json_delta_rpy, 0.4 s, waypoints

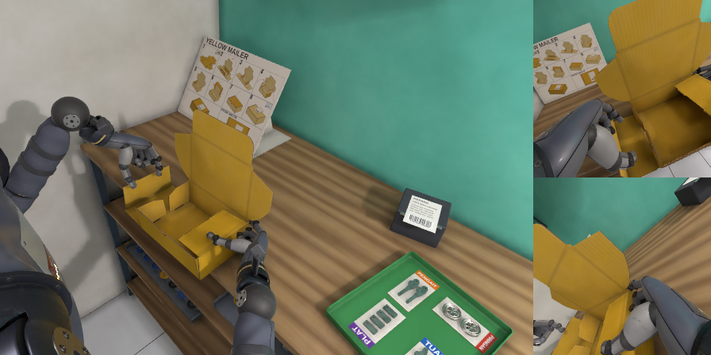R 473 62 890, -10 99 -11, 99 9 -13, 67, tips 18 -8 123, 15 105 123, 6 43 75, -10 41 67, -22 39 59. L 382 296 931, 3 -32 -95, -99 -15 2, 37, tips 15 -11 124, 15 -83 125, 6 -44 74, -10 -40 66, -21 -39 59. Base. Camera 133 -424 1501, 53 59 -61, 77 -64 6

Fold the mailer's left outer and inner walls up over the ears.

{"right": {"position": {"x": 0.4, "y": 0.4, "z": -3.9}, "rotation": {"roll": -0.2, "pitch": -0.4, "yaw": 0.2}, "grip": 0.69, "thumb": {"thumb_x": -7.6, "thumb_y": 0.5, "thumb_z": -0.2}, "index": {"index_x": 0.0, "index_y": 0.1, "index_z": 0.0}, "middle": {"middle_x": 0.1, "middle_y": 0.6, "middle_z": -0.2}, "ring": {"ring_x": 0.0, "ring_y": 0.1, "ring_z": -0.1}, "little": {"little_x": 0.2, "little_y": 0.0, "little_z": -0.1}}, "left": {"position": {"x": 0.5, "y": 0.2, "z": -0.3}, "thumb": {"thumb_x": 0.1, "thumb_y": -0.1, "thumb_z": 0.0}, "index": {"index_x": 0.1, "index_y": -0.6, "index_z": 0.1}, "middle": {"middle_x": 0.0, "middle_y": 0.4, "middle_z": -0.1}, "ring": {"ring_x": -0.1, "ring_y": -0.5, "ring_z": -0.4}, "little": {"little_x": 0.2, "little_y": -0.4, "little_z": -0.3}}}
